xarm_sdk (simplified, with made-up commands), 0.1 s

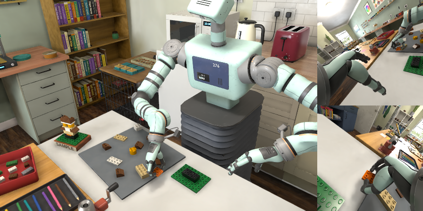R 541 65 60, -2 29 -96, 100 10 1, 17, tips 14 19 91, 14 58 92, 5 38 54. L 465 357 200, 10 -39 -91, -82 48 -30, 81, tips 13 10 103, 18 -89 104, 3 -90 105. Base. Camera 1036 581 739, -62 -62 -48, -69 72 -5
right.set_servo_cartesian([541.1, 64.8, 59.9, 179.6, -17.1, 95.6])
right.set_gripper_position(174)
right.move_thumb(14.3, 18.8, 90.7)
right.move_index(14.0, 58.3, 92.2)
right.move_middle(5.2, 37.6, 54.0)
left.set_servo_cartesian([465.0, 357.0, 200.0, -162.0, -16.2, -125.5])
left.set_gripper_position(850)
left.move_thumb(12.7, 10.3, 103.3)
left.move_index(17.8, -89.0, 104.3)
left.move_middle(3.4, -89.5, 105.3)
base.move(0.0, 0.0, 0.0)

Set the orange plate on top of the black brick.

right.set_servo_cartesian([503.5, 93.2, 61.0, 179.7, -17.1, 93.6])
right.set_gripper_position(14)
right.move_thumb(14.0, 20.9, 89.4)
right.move_index(15.2, 53.6, 90.3)
left.set_servo_cartesian([464.9, 357.0, 200.1, -162.0, -16.1, -125.5])
left.move_thumb(12.7, 10.2, 103.3)
left.move_middle(3.4, -89.4, 105.3)
base.move(0.1, 0.2, 0.0)
